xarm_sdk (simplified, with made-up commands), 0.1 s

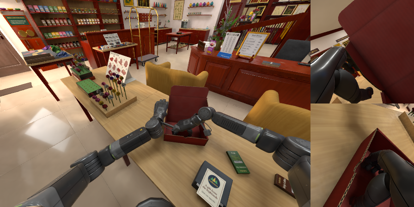R 475 -156 819, 1 -4 -100, 6 100 -4, 72, tips 15 4 124, 21 90 125, 4 90 125, -13 90 121, -28 90 109. L 597 -48 934, 69 -17 -70, -69 16 -71, 47, tips 15 -16 124, 22 -78 126, 4 -78 125, -13 -78 122, -28 -80 109. Base. Head 2 38. Camera 96 2 1399, 77 2 -64, 3 -100 0
right.set_servo_cartesian([474.6, -156.4, 819.0, -177.6, 0.6, 176.4])
right.set_gripper_position(634)
right.move_thumb(14.6, 3.7, 124.2)
right.move_index(21.0, 90.1, 125.3)
right.move_middle(4.1, 90.4, 125.1)
right.move_ring(-12.6, 90.4, 121.2)
right.move_little(-27.7, 90.3, 108.8)
left.set_servo_cartesian([596.6, -48.0, 934.5, -134.7, -0.3, -103.4])
left.set_gripper_position(416)
left.move_thumb(15.2, -15.7, 124.1)
left.move_index(21.5, -77.7, 126.0)
left.move_middle(4.1, -77.8, 125.0)
left.move_ring(-12.7, -78.2, 121.8)
left.move_little(-27.9, -80.3, 109.3)
base.move(0.0, 0.0, 0.0)
head.move(1.7, 37.7)

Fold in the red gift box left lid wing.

right.set_servo_cartesian([472.7, -156.5, 814.4, -176.8, 0.2, 176.6])
right.set_gripper_position(667)
right.move_thumb(14.7, 4.1, 124.2)
right.move_index(21.0, 89.9, 125.3)
right.move_middle(4.9, 97.4, 126.1)
right.move_ring(-12.6, 90.6, 121.2)
right.move_little(-28.0, 91.9, 108.8)
left.set_servo_cartesian([583.5, -48.2, 932.1, -135.2, 0.3, -103.4])
left.set_gripper_position(415)
left.move_thumb(15.3, -16.5, 124.3)
left.move_index(22.1, -77.1, 126.0)
left.move_middle(4.1, -77.8, 125.4)
left.move_ring(-12.7, -78.0, 121.8)
left.move_little(-27.9, -80.0, 109.2)
